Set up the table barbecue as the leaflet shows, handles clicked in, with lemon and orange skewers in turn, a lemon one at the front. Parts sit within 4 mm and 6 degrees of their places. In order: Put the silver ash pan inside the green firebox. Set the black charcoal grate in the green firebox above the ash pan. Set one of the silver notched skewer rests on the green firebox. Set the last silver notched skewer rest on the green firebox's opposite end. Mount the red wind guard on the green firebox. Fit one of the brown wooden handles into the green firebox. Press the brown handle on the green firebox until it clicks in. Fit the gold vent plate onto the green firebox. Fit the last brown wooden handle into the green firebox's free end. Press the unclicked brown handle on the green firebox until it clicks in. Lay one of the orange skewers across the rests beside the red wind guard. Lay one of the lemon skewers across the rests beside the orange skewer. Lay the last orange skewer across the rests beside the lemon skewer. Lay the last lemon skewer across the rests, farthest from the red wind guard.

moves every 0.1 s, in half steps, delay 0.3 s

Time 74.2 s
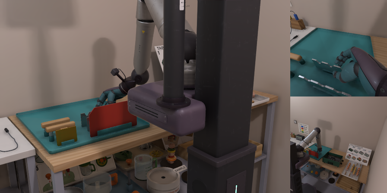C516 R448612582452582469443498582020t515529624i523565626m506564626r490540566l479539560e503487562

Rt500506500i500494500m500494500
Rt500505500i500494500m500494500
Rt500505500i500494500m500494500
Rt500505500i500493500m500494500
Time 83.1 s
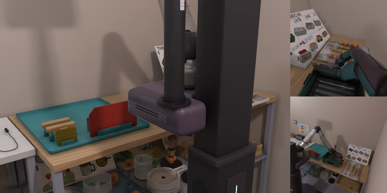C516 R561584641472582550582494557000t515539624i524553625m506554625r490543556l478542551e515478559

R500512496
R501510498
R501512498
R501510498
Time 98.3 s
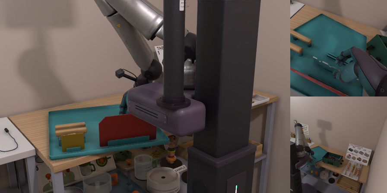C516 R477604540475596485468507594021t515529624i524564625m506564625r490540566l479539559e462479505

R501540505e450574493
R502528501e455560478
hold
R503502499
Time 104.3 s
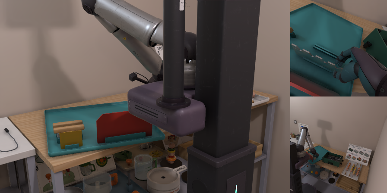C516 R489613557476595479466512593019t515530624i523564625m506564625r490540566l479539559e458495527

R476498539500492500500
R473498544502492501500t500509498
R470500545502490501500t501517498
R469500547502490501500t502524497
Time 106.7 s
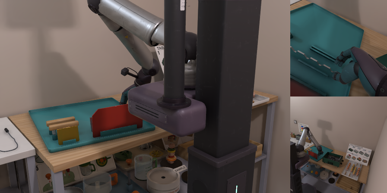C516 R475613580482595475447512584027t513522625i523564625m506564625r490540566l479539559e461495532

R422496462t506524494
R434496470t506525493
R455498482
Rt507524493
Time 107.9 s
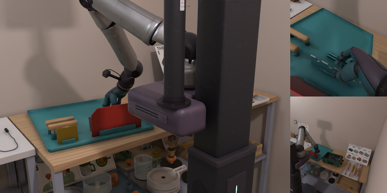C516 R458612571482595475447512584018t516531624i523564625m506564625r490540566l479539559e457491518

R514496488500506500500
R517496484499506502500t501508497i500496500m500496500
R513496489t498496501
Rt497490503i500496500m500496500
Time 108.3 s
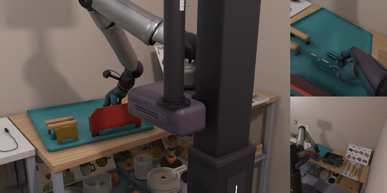C516 R459613569481595475448512585010t518539622i523564625m506564625r490540566l479539559e457491517

R507498497500502500500t497490503i500496500m500496500
Ri500496500m500496500
R504500498i500495500m500495500
Ri500495500m500495500
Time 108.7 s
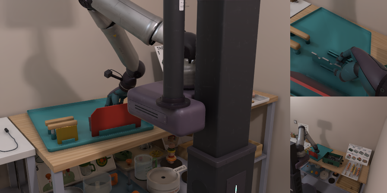C516 R460612568480595475450512586010t516535623i523560625m506560625r490540566l479539559e457490517

Ri500495500m500498500
Rt500503499i500499499m500499499
Rt500508498i499499498m500498498r500501498l500501499
Rt501512497i499497498m499496498r500500497l501500497
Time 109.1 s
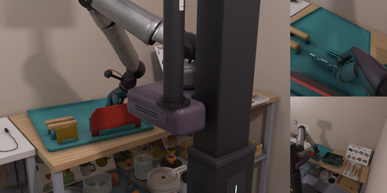C516 R461612568480595475450512586008t515531624i524554626m507555625r490540566l479539559e457490517

Rt501510497m499496498r500500497l501500497
Ri499496499m499495498r500500497l501500497
Ri499495499r500500497
Rr500500497l500500498
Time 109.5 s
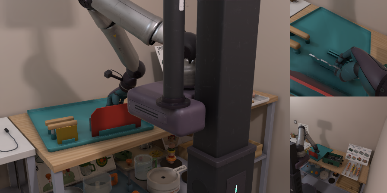C516 R461612568480595475450512586001t516537623i523553624m506554624r490540564l479539557e457490517

Rt501508498m500495498r500500497l500500498
Rt501509497l500500498
hold
Rt500510497i499495498m500495498r500501498l500501498
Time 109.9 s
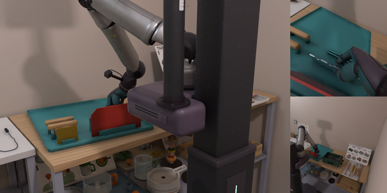C516 R461612568480595475450512586001t515537623i523552625m506553624r490540560l479539554e457490517

hold
R503498499
R503488499r500501499l500501499
R504472498
R504440498
R508412498500502500500r499502499l500501500
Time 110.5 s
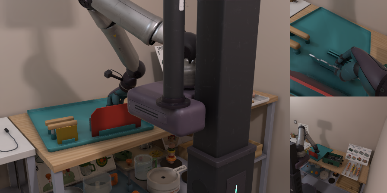C516 R461612568480595475450512586000t515537623i523552625m506553625r490541557l479540552e457490517

R523394509499512502500
R542396523497524501500
R554412538496536500500
R562434544497542498500
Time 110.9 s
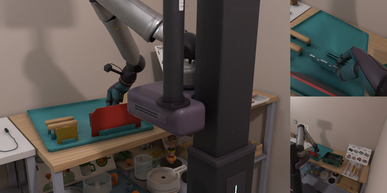C516 R461604568480595476451512586000t515537623i523552625m506552625r490542556l478541551e462482514

R563450547497544498500
R564460546498544499500
R563464543497544501500e530478497
R561468539497546501500e525482497
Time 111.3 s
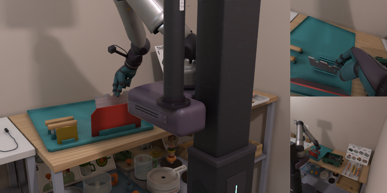C516 R469588573476595478467514593000t515537623i523552625m506553625r490543556l478542551e475467510

R560470536497546501500
R558474535498546499500t502510497i499494498m499494497
R558476532498544499500
R556478531498544499500
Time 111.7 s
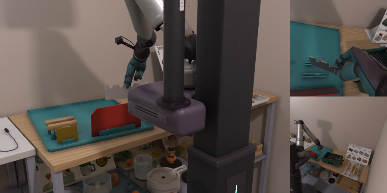C516 R479582581471594484494515599000t515537623i523552625m506553625r490543556l478542551e481462509

R554482530497544501500
R553484528497546501500
R553488525497546501500
R550492521500546500500
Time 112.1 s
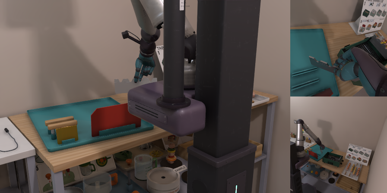C516 R490578588467594492524517596000t515537624i523552625m506552625r490543556l478542551e486460509

R550496518500546500500
R550500518500544500500
R553506520499542502500e440552515
R557514525500540500500e446554531
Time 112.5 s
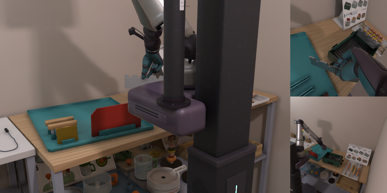C516 R498576592466594499547518587000t515537624i523552625m506552625r490543556l478542551e482462509

R552518527500530500500
R541518525500518500500
R526512516
hold
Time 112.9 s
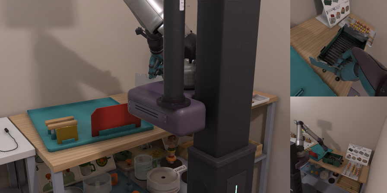C516 R507577596466594508567518572000t515537624i523552625m506552625r490543556l478542551e472470511

hold
hold
R501498498504502498500
R502498497508504495500
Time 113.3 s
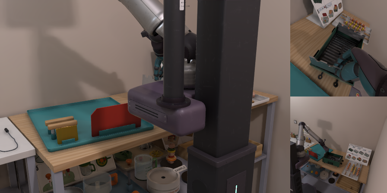C516 R512580600467594510573519566000t515537624i523552625m506552625r490543556l478542551e471472517

R501500494514506492500
R502500492518508490500
R501500494518508490500e489504479
R503500495514506492500
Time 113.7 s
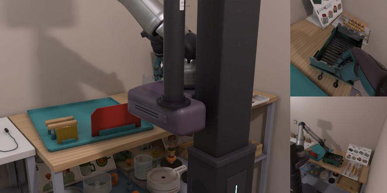C516 R512580600468594512574516566000t515537624i523552625m506552625r490543556l478542551e471473516

R502500497508504495500e484514488
hold
hold
hold
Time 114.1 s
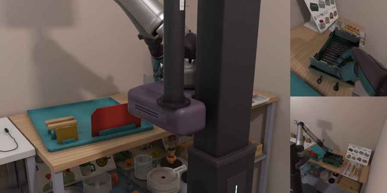C516 R512580599475594523577505563000t515537624i523551625m506552625r490543556l478542551e470473513

hold
R504500498
R504504498503500499500
R504510498504500498500
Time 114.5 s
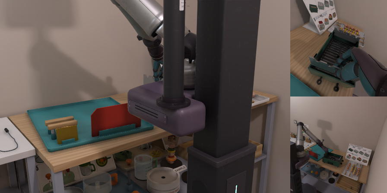C516 R512580599476594524578504563000t515537624i523551625m506552625r490543556l478542551e468474512

R504512498504500498500
R504512498
R503510499
R503512499
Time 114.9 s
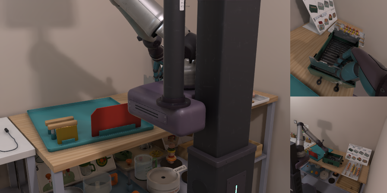C516 R512581599476594525578503563000t515537624i523551625m506552625r490543556l478542551e467475512

R503512499
R503512499
R503512499
R504512498
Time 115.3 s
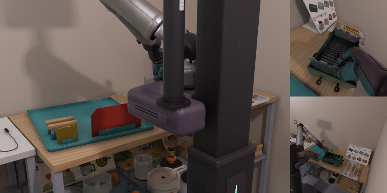C516 R512584599477594526578502563000t515537624i523551625m506552625r490543556l478542551e462481512

R504512498
R503512499
R503512499
R503512499
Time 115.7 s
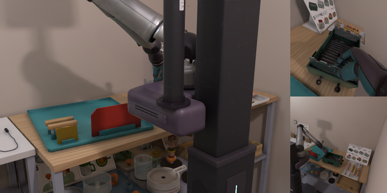C516 R512586599477594526578502563000t515537624i523551625m506552625r490543556l478542551e459485513

R504510498
hold
hold
R503502499
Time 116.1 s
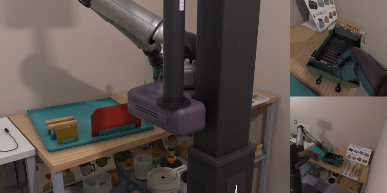C516 R512589599477594526578502563000t515537624i523551625m506552625r490543556l478542551e457489513

hold
hold
R503498499
hold
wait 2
